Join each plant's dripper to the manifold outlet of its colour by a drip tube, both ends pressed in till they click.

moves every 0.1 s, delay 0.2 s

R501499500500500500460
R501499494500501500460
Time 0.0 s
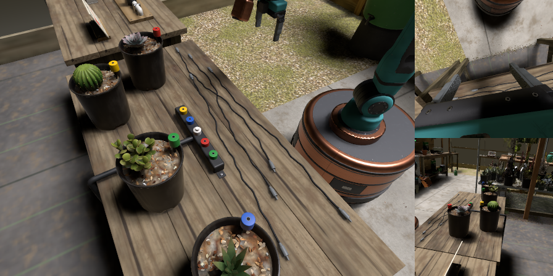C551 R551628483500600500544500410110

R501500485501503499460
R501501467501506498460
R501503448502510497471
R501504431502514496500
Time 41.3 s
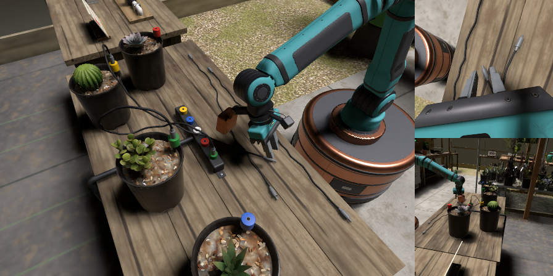C551 R544661364535591477445500417028

R501499501
hold
R500501501
R500508502
R499517502
R500523502
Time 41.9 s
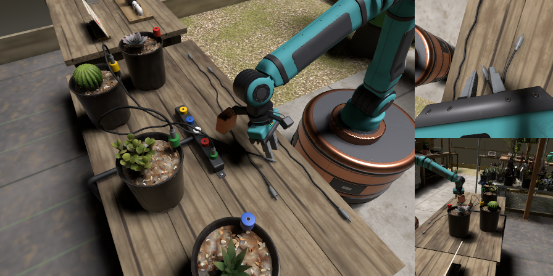C551 R544662364535591477445500417028

R500525502
R500520501
R500514501
hold
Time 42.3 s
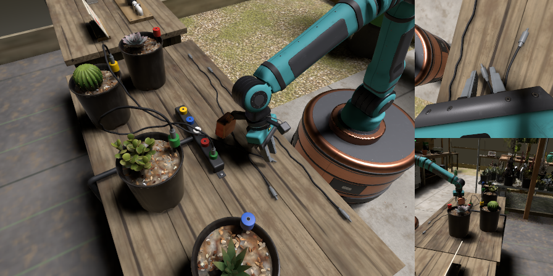C551 R543669365535591477445500417028

hold
R501500501500500500472
hold
hold
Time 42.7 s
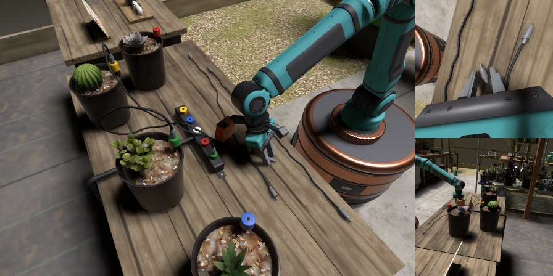C551 R543672365535591477445500417028

hold
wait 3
R500491501501500501500
R498480503502499503500
R491461508505498510500
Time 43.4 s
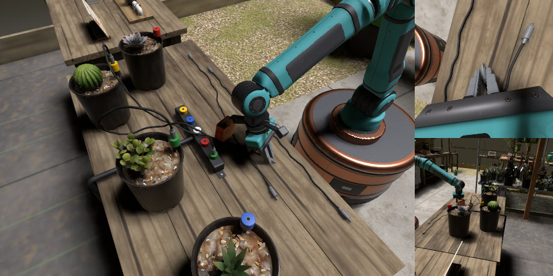C551 R543672365535591477445500417012

R482447516509496516500
R471440525514494524500
R462443532517493529500
R455450536518492532500
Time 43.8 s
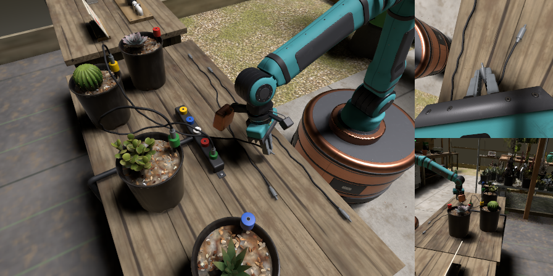C551 R540660368525595484447500415012

R450457539518492534500
R447464541517493536500
R445468541517493537500
R443473542516493538500
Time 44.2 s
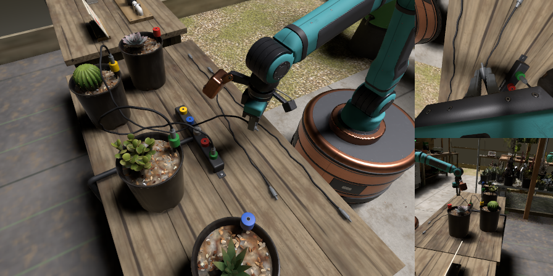C551 R526645380492600504455500411012

R441478542516494538500
R439485542515493538500
R438491540514492537500
R437498538512490535500
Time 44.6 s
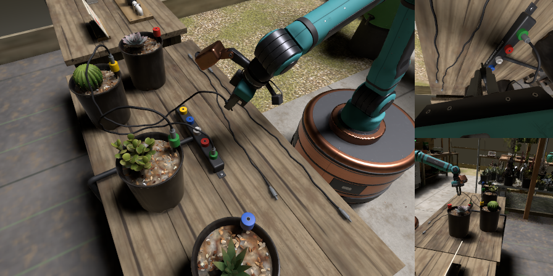C551 R507636393452586520461500408012

R439506534510487532500
R444516528507484527500
R451525522505482522500
R461532515503483516500
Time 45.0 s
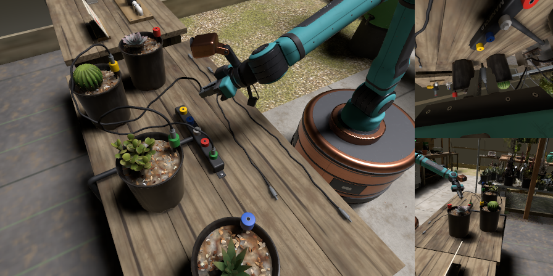C551 R487636406422558523471500404012

R469536510501485510500
R479534506500489506500
R488528503
R495517501
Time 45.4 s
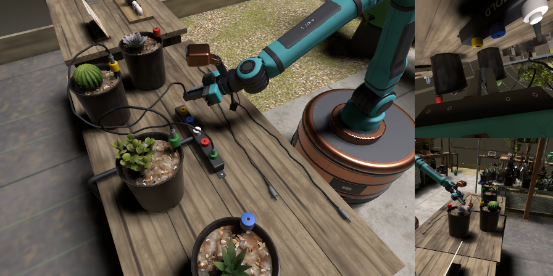C551 R474646411410543510489500401012

R499508500
hold
hold
hold
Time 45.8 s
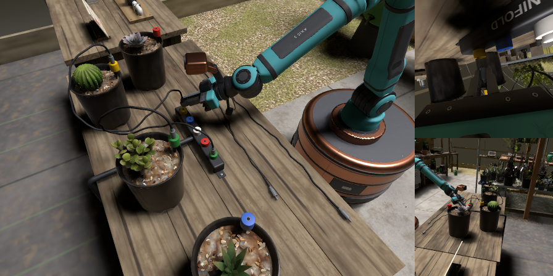C551 R471652411409541506493500400012

hold
hold
hold
hold
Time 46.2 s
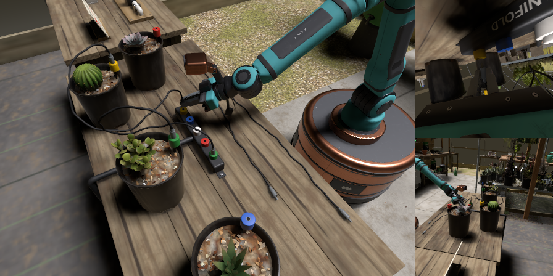C551 R471652411409541506493500400012

R501502501
R500505501
R500509501
R500511501
hold
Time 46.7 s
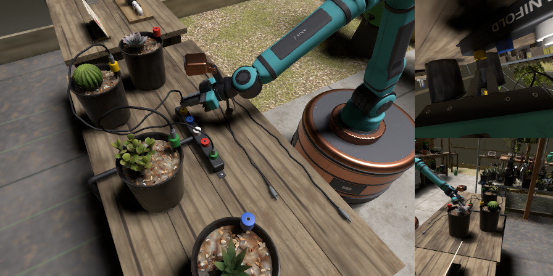C551 R471653412409541506493500400012

hold
hold
R500502500500500499500
hold
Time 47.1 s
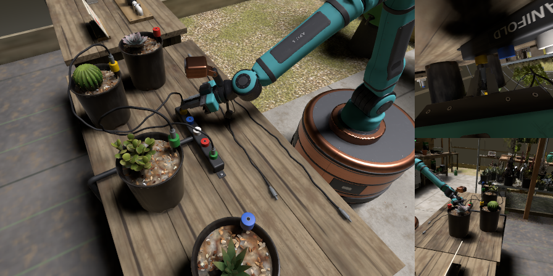C551 R471655412409541506493500400012

hold
hold
R500506501500500498500
R500509501
R500513501500500497500
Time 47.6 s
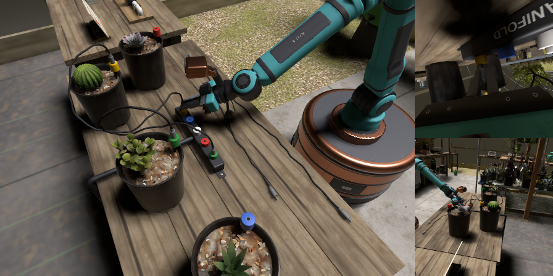C551 R471655412409541506493500400012

R500515501500500497500
R499517501500500496500
R499518501
hold
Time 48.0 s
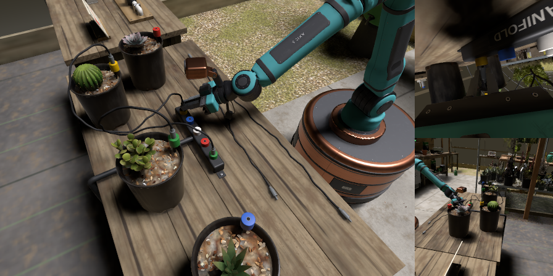C551 R471656412409541506493500400012

R500512501
R500508501500500498500
R500503501500500500500
R501500501
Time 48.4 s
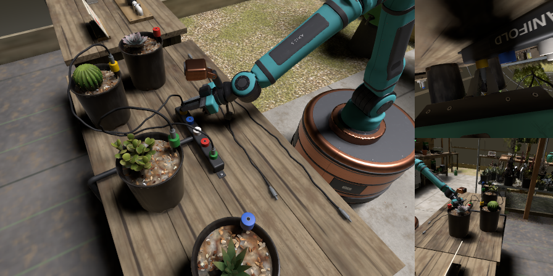C551 R471657411409542506493500400012

R501497501500500501500
hold
hold
hold
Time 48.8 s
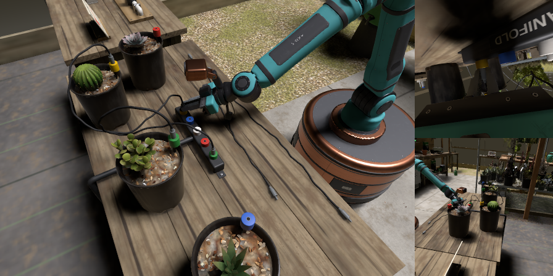C551 R471657411409541506493501400012

hold
R501497501500500501516
hold
hold
hold
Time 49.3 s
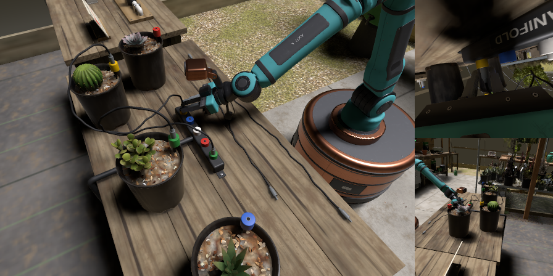C551 R471657412409541506493500400028

R505496499
R513493499500501499500
R526486496499504498500
R541479493499509495500
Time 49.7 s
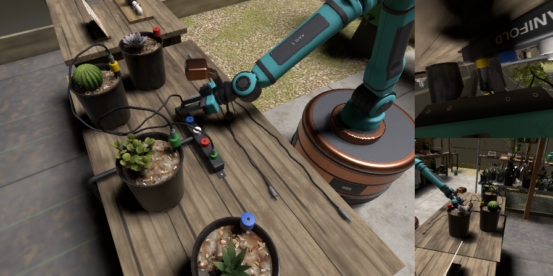C551 R472657412409541506493500400028

R552475487498514491500
R557473482498519487500
R557475476496522483500
R557477469494525479500
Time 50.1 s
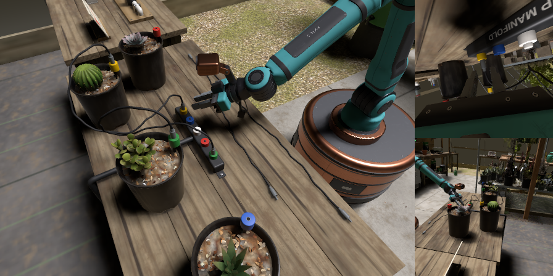C551 R484650409412546515483499401028

R557479461491525475500
R556480454488525473500
R554481447486523472500
R552484442483521471500
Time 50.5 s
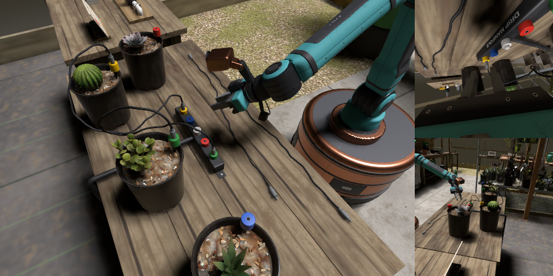C551 R504642397435568533454499411028

R549487438481519471500
R546491436478519472500
R543496435476519473500
R540502435475519474500
